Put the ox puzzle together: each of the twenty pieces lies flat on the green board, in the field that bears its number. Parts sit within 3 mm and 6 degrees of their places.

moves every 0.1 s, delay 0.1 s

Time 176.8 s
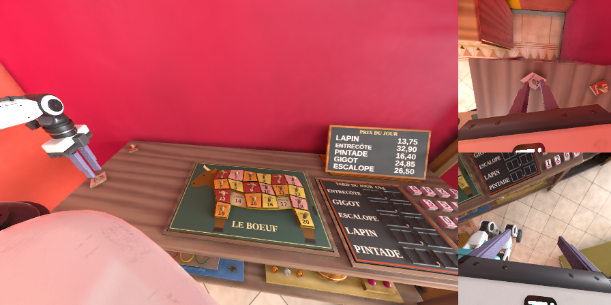C538 R616554226500600500581500441128e606506154 L369608355500600500491500600029e374531280 E536538

L500512500
L500509500
L500505500
hold
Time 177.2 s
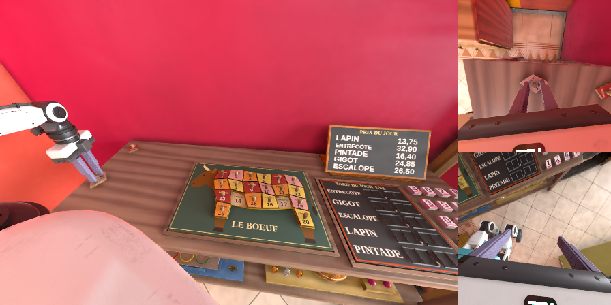C538 R616554226500600500581500441128e606506154 L369614354500600500491500600029e374532281 E536538

hold
L500500500500500500471
hold
hold
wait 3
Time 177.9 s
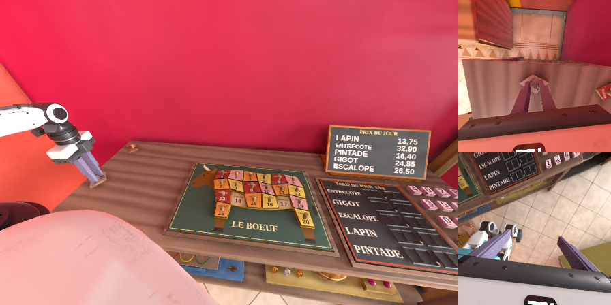C538 R616554226500600500581500441128e606506154 L369614354500600500491500600013e374532281 E536538

hold
hold
L500494500
L501487500
L506478498500503500500
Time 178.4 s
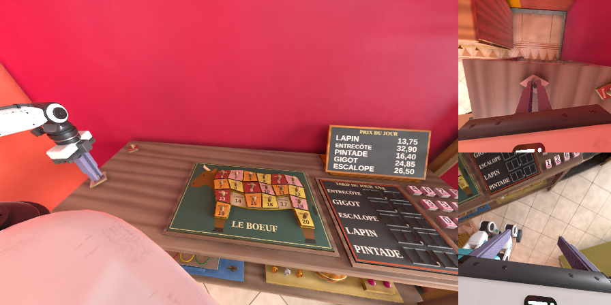C538 R616554226500600500581500441128e606505154 L369613354500600500491500600011e374532280 E536538

L512472497500507500500
L523472496500512500500
L534475494500517500500
L544484492500522500500
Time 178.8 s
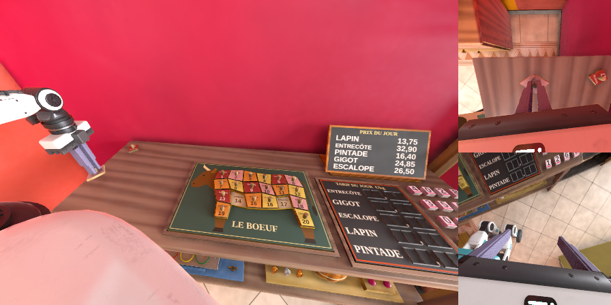C538 R616554226500600500581500441128e606505154 L375603353500600500501500600011e373530278 E536538

L550492491499526499500
L553498490499528499500
L554500490499528499500e501506507
L555500490500528499500
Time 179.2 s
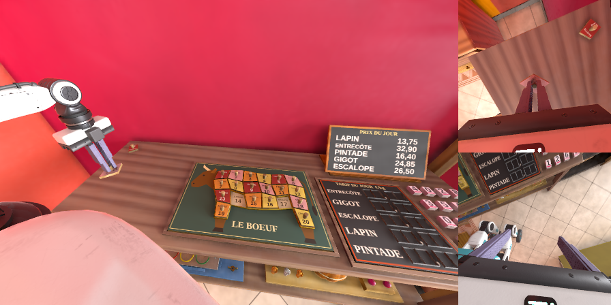C538 R616554226500600500581500441128e606505154 L395598349499600500538500592011e373529277 E536538

L554500491500527499500
L554500490499527500500
L554500490499528500500
L554500491500528499500
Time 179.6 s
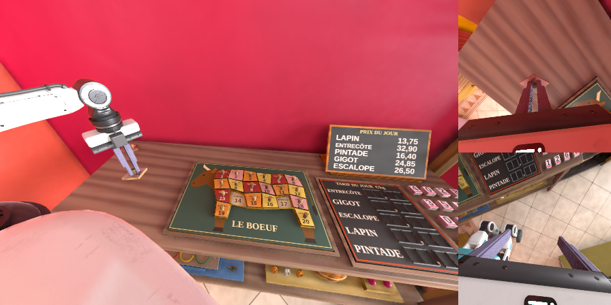C538 R616553226500600500581500441128e606505154 L419597345499600500572500569011e375531284 E536538

L553500491500527499500
L553500490500527500500
L554501490499528500500
L554501490499528499500
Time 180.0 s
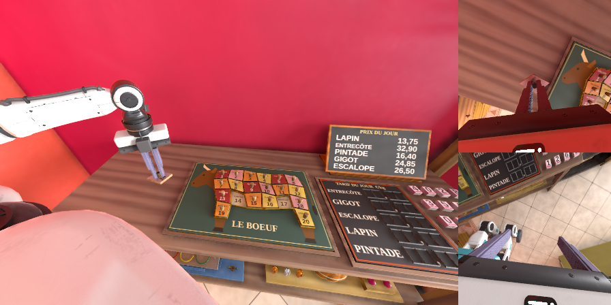C538 R616553226500600500581500441128e606505154 L443597341499600501594500533011e381535298 E536538

L554500490500527499500
L553500490500527500500
L554500491500528500500e542514538
L554501491500528500500e547511535
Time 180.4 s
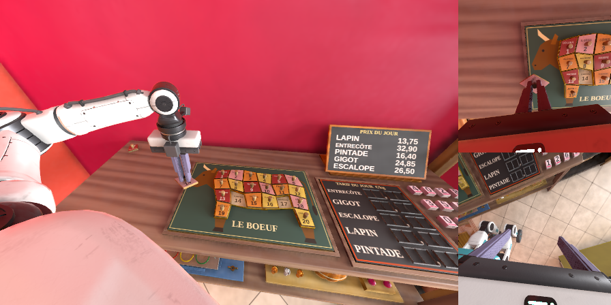C538 R616553226500600500581500441128e606505154 L463598337500600501600500497011e395543316 E536538

L554502491500527499500
L553506490500527499500
L551509490500526499500
L545512491500523500500
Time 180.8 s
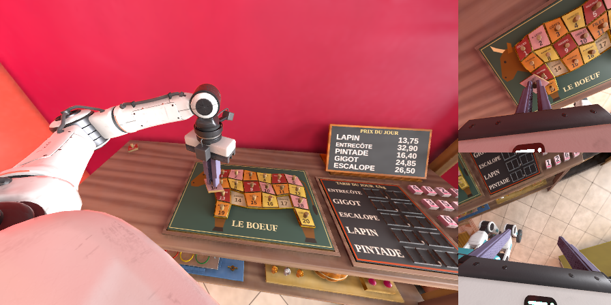C538 R616553226500600500581500441128e606505154 L490598333499600500588501452011e417547330 E536538

L537513494500519499500
L524511496500513499500
L514507497500507499500
L506504499
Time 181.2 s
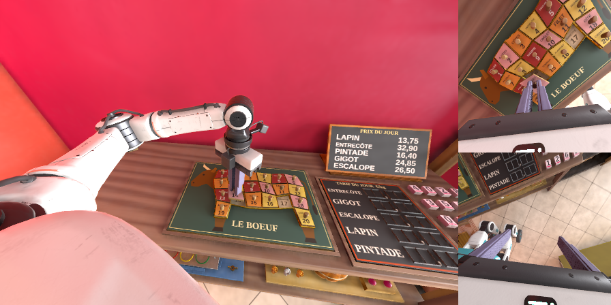C538 R616553226500600500581500441128e606505154 L505603330499600500570501429011e432551334 E536538

hold
L500500500500500500500
hold
L500500500
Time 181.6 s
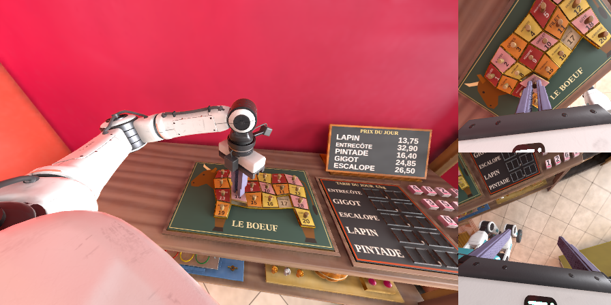C538 R616553226500600500581500441128e606505154 L507604329500600500568500427011e434552334 E536538

L500505501
L500510501
L500512501
L500510501
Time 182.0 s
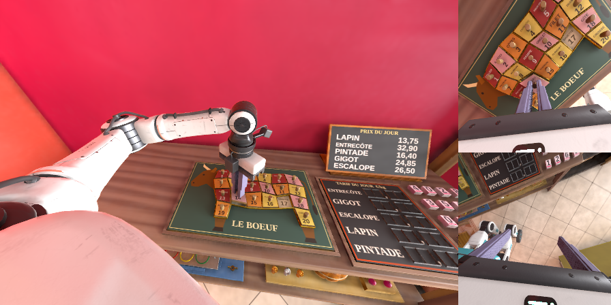C538 R616553226500600500581500441128e606505154 L507606329500600500568500427011e434553334 E536538

L500507500
L500505500
L500503500
L500501500500500500517
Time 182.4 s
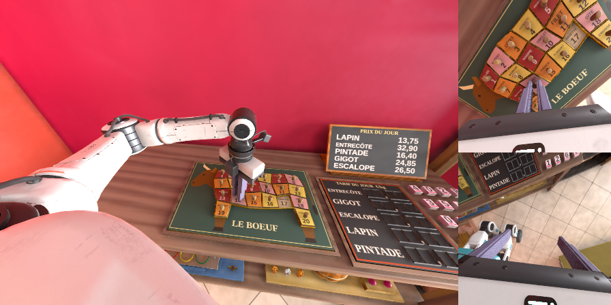C538 R616553226500600500581500441128e606505154 L507610330500600500568500427011e433554334 E536538

hold
hold
hold
hold
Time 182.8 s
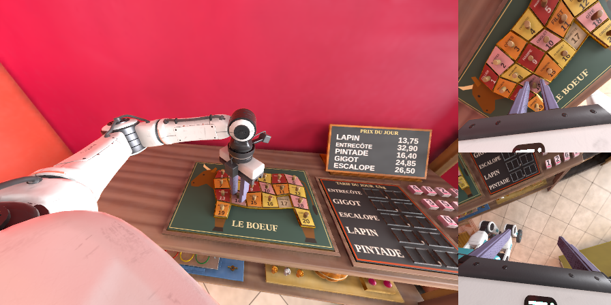C538 R616553226500600500581500441128e606505154 L507610330500600500568500427028e433554334 E536538

hold
L500496500
L499491501500499500500
L493486505501498499500
L485483509501497499500
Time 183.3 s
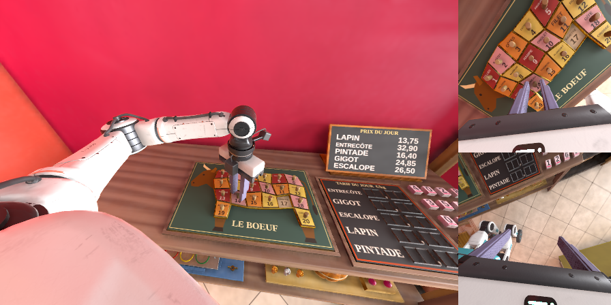C538 R616553226500600500581500441128e606505154 L507608330500600500569500428028e433554334 E536538

L475485514501494499500
L467488520502492499500
L460494524502491498500e456488485
L456498526502490498500
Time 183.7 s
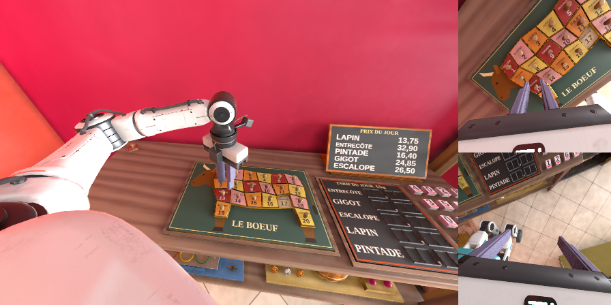C538 R616553226500600500581500441128e606505154 L495602337502600503576500435028e422550332 E536538

L454501527503490498500
L455501527503490498500
L455500528503489498500
L455499528503489499500
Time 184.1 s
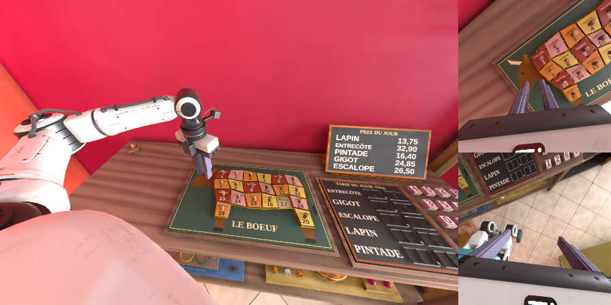C538 R616553226500600500581500441128e606505154 L475602349505600507585500447028e403546322 E536538

L454500527503489499500
L455500527504490499500
L455500528504490499500
L455500528504489499500
